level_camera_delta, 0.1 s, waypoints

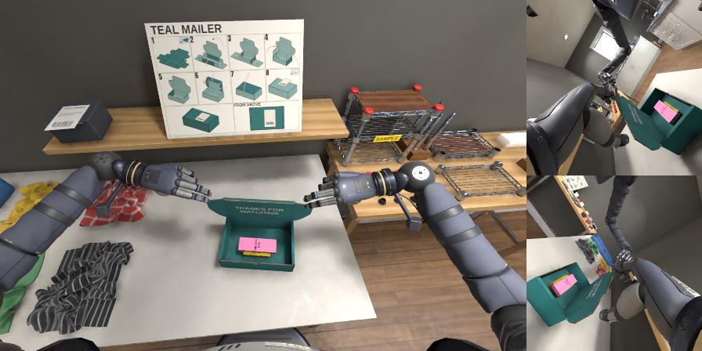R 152 480 304, -58 78 24, -81 -49 -32, 74, tips 15 2 125, 24 91 126, 6 91 125, -10 40 66, -21 39 60. L -183 480 323, 62 77 16, -76 53 37, 74, tips 15 -2 124, 24 -91 125, 6 -91 125, -10 -40 66, -21 -39 59. Base. Head 0 50. Camera 736, 0 77 64, 100 0 0

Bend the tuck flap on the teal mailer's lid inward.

R492494500485514514499t500500500i500500500m500500500r500500499l500500500 L510495501481484486499t500499500i500501500m500500499r500500500l500500500 B500500500 E499499
